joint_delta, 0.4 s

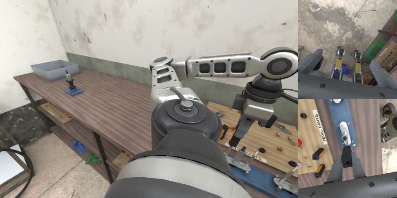R joints 88 71 74 131 79 103 -6, -136 -416 177, 0 0 -100, 30 95 0, 20. L joints 137 21 -114 75 -48 98 -132, 452 108 357, 0 0 -100, 0 -100 0, 110. Torso joints 409. Base. Head -74 32. Camera 64 -86 455, 23 -82 -52, -96 -27 0

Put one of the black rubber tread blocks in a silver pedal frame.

R541480579519567402512490 B500500500 E501500
